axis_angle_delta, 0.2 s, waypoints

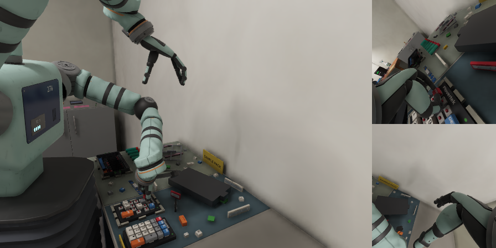R 405 3 1225, 0 0 -100, 100 0 0, 81, tips 13 -10 103, 18 89 104, 3 90 105. L 340 59 821, 0 0 -100, 38 -92 0, 5, tips 15 -26 90, 15 -50 92, 6 -37 54. Base. Camera 390 -612 1297, 12 95 -30, 99 -12 2

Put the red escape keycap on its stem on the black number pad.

right position: 0.0 0.0 0.0
left position: 0.0 0.0 0.0; rotation: -0.14 -0.99 0.00 1.4; gripper: 0.3; thumb: 0.0 -0.1 0.0; index: 0.0 0.1 0.0; middle: 0.0 0.0 0.0
base: 0.0 0.0 0.0
